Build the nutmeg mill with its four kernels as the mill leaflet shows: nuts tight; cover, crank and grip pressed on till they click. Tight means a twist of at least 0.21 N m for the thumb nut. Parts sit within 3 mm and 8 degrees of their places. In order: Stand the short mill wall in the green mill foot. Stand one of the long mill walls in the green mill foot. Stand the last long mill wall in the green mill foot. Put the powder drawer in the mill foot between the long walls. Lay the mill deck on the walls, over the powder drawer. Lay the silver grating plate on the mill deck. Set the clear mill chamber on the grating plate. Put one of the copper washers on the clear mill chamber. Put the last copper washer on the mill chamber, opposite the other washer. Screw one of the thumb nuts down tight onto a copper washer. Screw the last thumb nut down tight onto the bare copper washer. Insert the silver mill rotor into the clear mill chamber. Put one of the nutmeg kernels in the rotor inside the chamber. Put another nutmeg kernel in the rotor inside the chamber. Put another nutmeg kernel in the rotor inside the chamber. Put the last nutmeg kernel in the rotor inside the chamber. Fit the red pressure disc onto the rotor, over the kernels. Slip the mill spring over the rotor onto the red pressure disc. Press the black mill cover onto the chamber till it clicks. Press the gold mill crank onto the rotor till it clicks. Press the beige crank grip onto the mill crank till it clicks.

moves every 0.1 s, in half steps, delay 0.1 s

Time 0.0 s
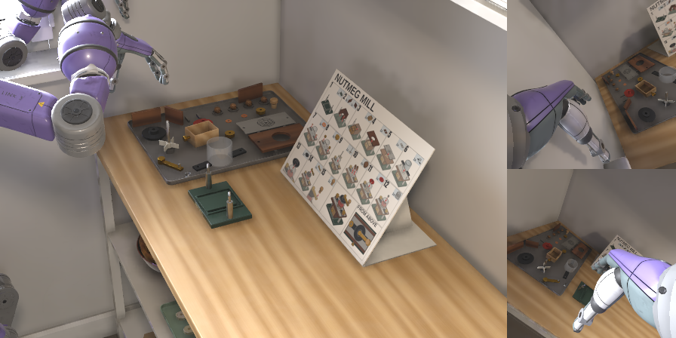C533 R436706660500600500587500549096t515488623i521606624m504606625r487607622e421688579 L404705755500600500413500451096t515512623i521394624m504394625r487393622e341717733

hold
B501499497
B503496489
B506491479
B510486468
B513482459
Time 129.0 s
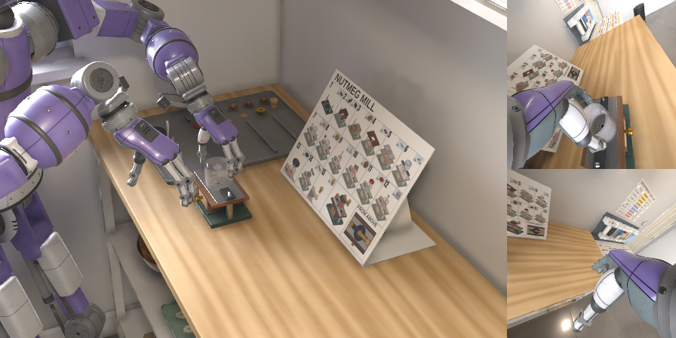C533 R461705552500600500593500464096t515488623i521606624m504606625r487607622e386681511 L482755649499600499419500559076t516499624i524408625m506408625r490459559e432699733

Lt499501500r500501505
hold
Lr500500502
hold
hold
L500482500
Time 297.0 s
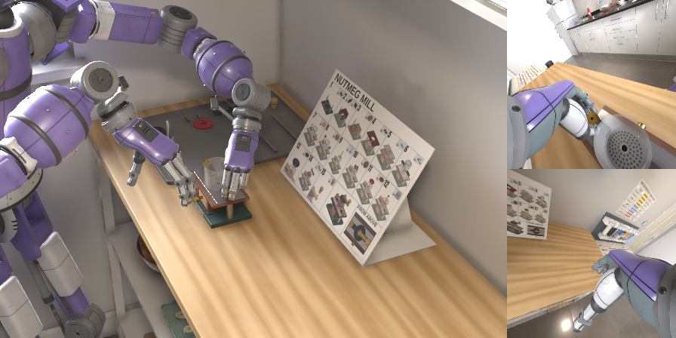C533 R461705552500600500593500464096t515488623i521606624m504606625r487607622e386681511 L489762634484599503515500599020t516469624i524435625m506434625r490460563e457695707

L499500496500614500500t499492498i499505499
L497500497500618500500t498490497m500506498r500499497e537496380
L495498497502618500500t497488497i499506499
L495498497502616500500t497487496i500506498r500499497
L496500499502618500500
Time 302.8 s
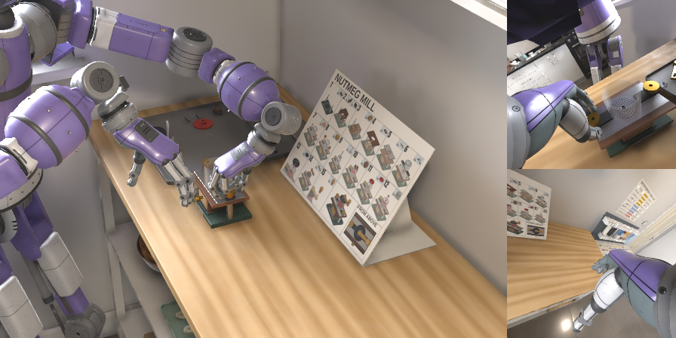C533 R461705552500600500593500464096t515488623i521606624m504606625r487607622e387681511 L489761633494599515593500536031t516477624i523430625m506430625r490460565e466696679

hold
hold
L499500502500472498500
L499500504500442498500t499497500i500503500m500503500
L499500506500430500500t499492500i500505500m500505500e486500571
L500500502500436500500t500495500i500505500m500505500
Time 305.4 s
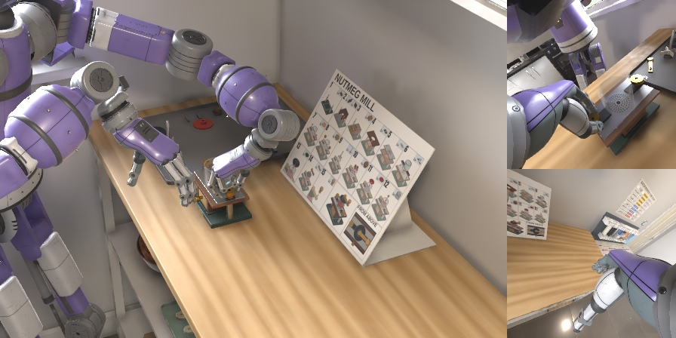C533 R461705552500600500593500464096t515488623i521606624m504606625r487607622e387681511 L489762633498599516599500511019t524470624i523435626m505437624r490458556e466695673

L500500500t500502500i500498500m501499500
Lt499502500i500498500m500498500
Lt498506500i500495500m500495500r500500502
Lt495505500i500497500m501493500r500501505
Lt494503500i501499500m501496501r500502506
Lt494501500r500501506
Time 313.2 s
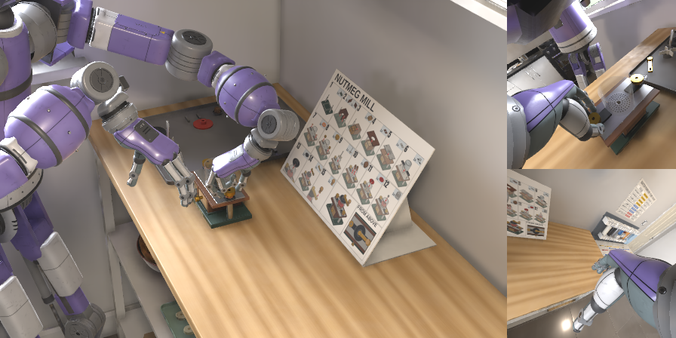C533 R461705552500600500593500464096t515488623i521606624m504606625r487607622e386681511 L489761633498599516599500510027t523474624i523431625m505433624r490458556e466695673

Lt494502501i501499501m501498501r500501505
Lt495501501r500501506
Lt497501500i500499500r500500505
Lt498500500
L500500502500494500500
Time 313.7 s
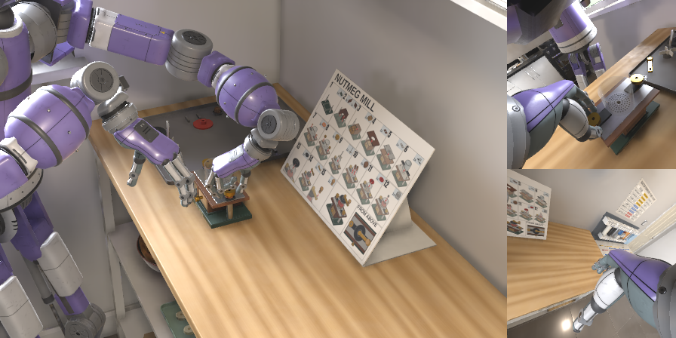C533 R461705552500600500593500464096t515488623i521606624m504606625r487607622e386681511 L489761633498599516599500510030t516476624i524431626m506431625r490460565e466695673

L501500504500462500500r500500501
L501500504500426500500
L501500504500408500500e489504583
L503500503500406500500t500497500i500503500m500503500
L503500503498408500500t500494500i500505500m500505500
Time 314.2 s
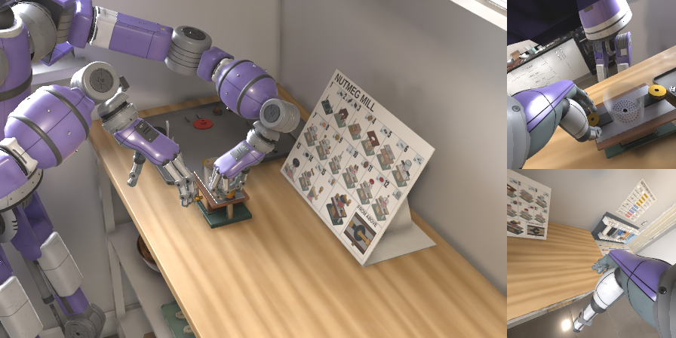C533 R461705552500600500593500464096t515488623i521606624m504606625r487607622e386681511 L489762634492599514585499553031t515476625i523430625m506431625r490460566e464696684

L500500502498412500500i500505500m500505500
L500498502498444500500t500495500i500505500m500505500
L500498500498480500500t500500499i500505500m500500499
Lt501490497i500504498m500506497r500500499
L502500500500506498500t502479493i499508497m500511495r500500497
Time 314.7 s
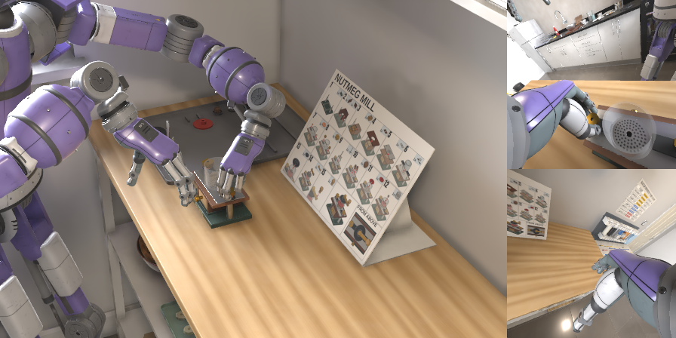C533 R461705552500600500593500464096t515488623i521606624m504606625r487607622e386681511 L488762634485599507541500591022t515472625i524436626m506434626r490460566e459697701

L502500500500532498500t502478493i499508497e515494470
L501498498500558500500t501481494r500500497
L501498496500568500500t499480493i498510497r500500497
L499498496500564500500t497478492i498512496m499510496
L498498499502558500500t495474490i498514495m499510496r500500497
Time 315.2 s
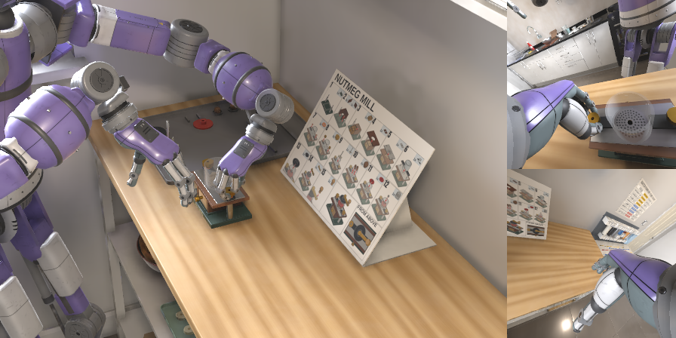C533 R461705552500600500593500464096t515488623i521606624m504606625r487607622e387681511 L489762633490599511574500567019t521470624i524435625m506438624r490459561e464697688

L498500500502550500500t496473490i498515495
L498498500500540500500t495474490r500499497
L498498500502526501500i498515495
L498498500502514500500
L499498502500506500500t492475490i498516495m501507498r500499498
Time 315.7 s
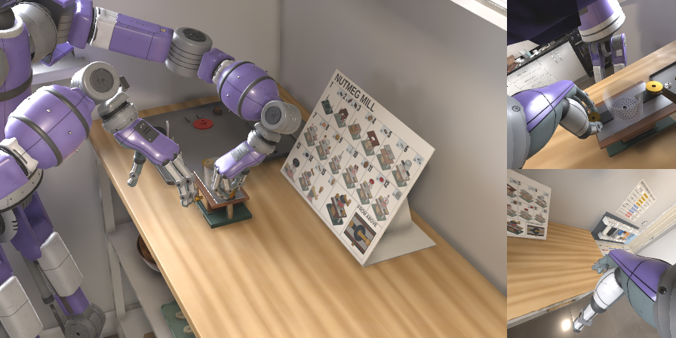C533 R461705552500600500593500464096t515488623i521606624m504606625r487607622e387681511 L489762633494599515593500537016t521469624i524435625m505440623r490459557e465696679

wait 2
Lt495481493i498512496m501505497r500499500
Lt497493498i499504499m500502499r500500501
Lt500501500i500499500m500499500
Lt500501500i500499500m500499500r500501500
Lt499502500i500498500m500498500
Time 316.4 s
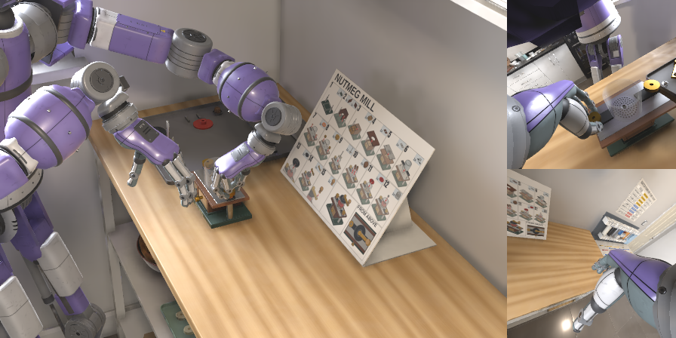C533 R461705552500600500593500464096t515488623i521606624m504606625r487607622e386681511 L489761633494599514593500536019t522470624i524433626m504439624r490458557e465696679

Lt499502500i500498500m500497500
Lt498505500i500496500m501494501r500500502
Lt496504500i500498500m501492501r500501505
Lt496503500m502493501r500502506
Lt496501500i499501500m501497500r500501506
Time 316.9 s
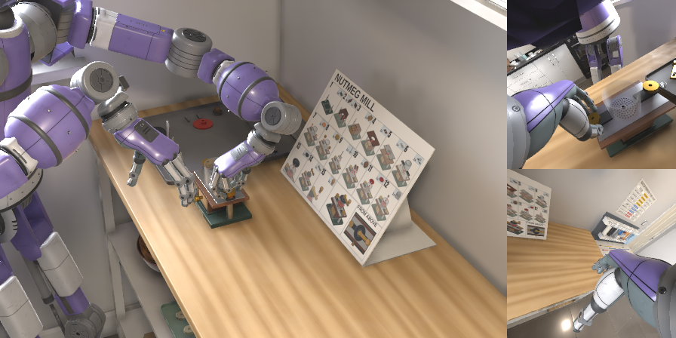C533 R461705552500600500593500464096t515488623i521606624m504606625r487607622e387681511 L489761634494599515593500536030t519475624i524430626m505431625r490459560e465696679

Lm501500500r500500505
Lr500500503
hold
hold
L500484500
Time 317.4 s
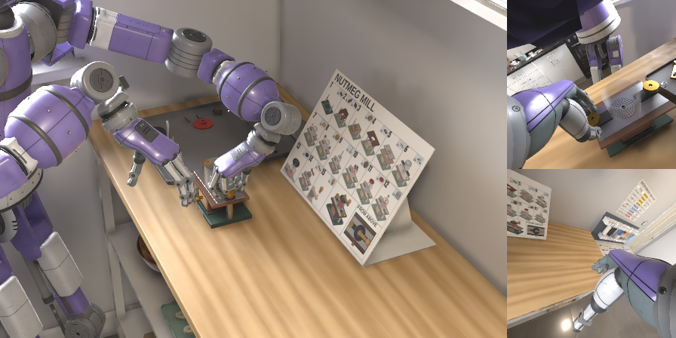C533 R461705552500600500593500464096t515488623i521606624m504606625r487607622e387681511 L489761633494599515593500536031t516476624i524430626m506430625r490460566e465696679

L500468500e504478509
L500464500
L500472500
L500484500
hold
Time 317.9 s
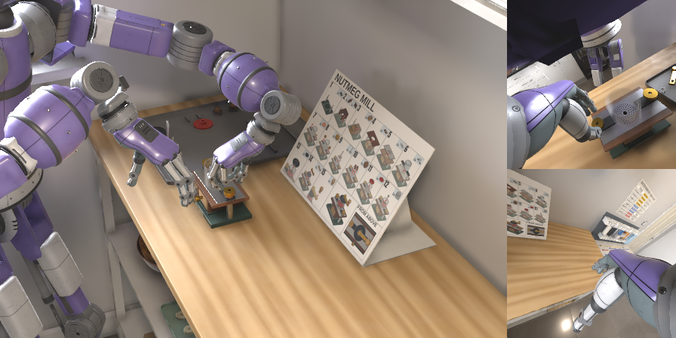C533 R461705552500600500593500464096t515488623i521606624m504606625r487607622e386681511 L489754633494599515593500536031t516476624i524430626m506430625r490460566e466692681

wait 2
Lt499501500i500498500m500501500
Lt499509502i499489502m499508496
Lt499521502i496476502m499519479
Lt500530499i496470498m500525460
Lt500526497i494477496m501516459
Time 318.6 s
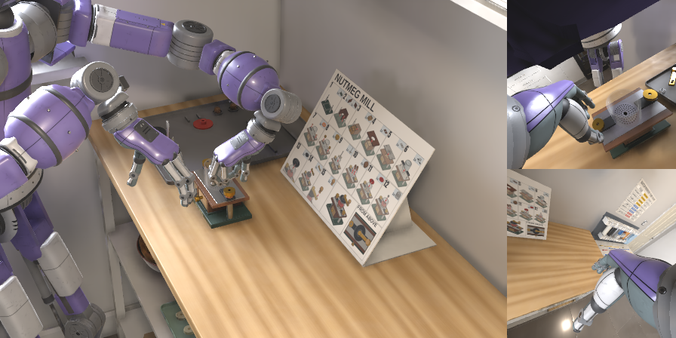C533 R461705552500600500593500464096t515488623i521606624m504606625r487607622e386681511 L489754633494599515593500536047t515491627i521411628m505446610r490460566e466692681

Li495489496m501504477
Lm501502491
Lm500500495
Lm500500496
hold
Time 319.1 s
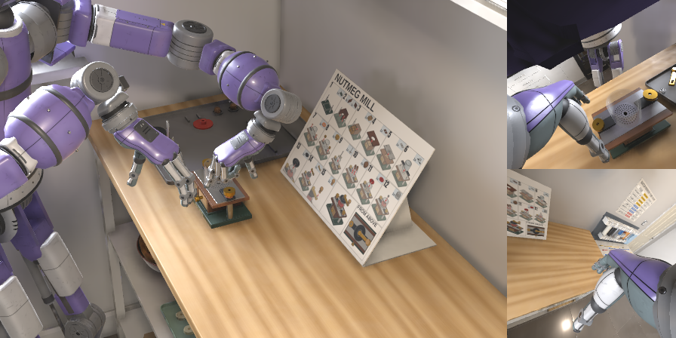C533 R461705552500600500593500464096t515488623i521606624m504606625r487607622e386681511 L489754633494599515593500536069t515512623i515399625m506457575r490460566e466692681

hold
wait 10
L499480502
L494462510t500494501i499502500
L481466533498502499500t501488501i500507500
L467482559498504499500t501485501i500510500
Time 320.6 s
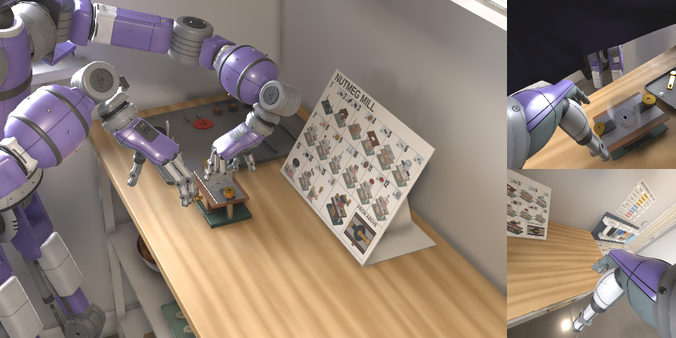C533 R461705552500600500593500464096t515488623i521606624m504606625r487607622e386681511 L487748637495599514594500535061t515505624i515403626m506456574r490460566e466690687

L460492574496506499500t500488500
L457496578496506501500t500488500i500509499
L454496581496506501500t500487500i500511500e466486589
L454496581496506499500t500488500i500512500
L454498583496506499500t500490500i500512500
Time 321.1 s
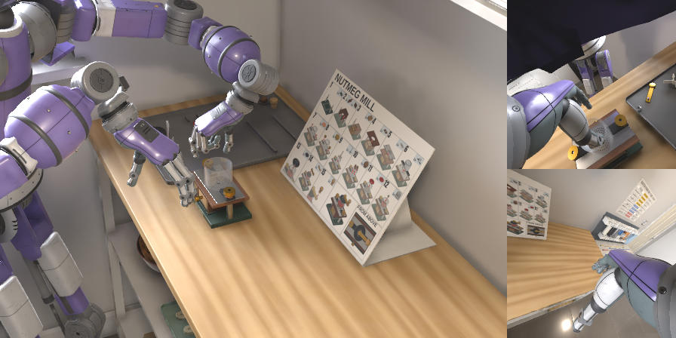C533 R461705552500600500593500464096t515488623i521606624m504606625r487607622e386681511 L476747657498599510595499530032t515485625i515420626m506456574r490460566e457687712

L456498581496506501500t500491500i500512500
L456498581494506501500t500492500i500511500
L455498579494506501500t500492500i500505500
L456498581496506499500t500497500i500504500
L454496583496506499500t500500499
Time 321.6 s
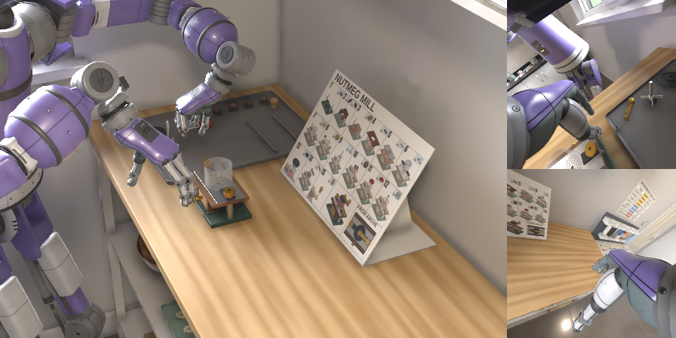C533 R461705552500600500593500464096t515488623i521606624m504606625r487607622e386681511 L463746679499600506597500524013t515473625i515433626m506456574r490460566e442682731

L454496581496506501500t500495498i500508498m500500499
L455498579496506501500t500498500i500501500m500500501
L457498578496506501500m500500501
L459500578496506501500
L461508569498506500500
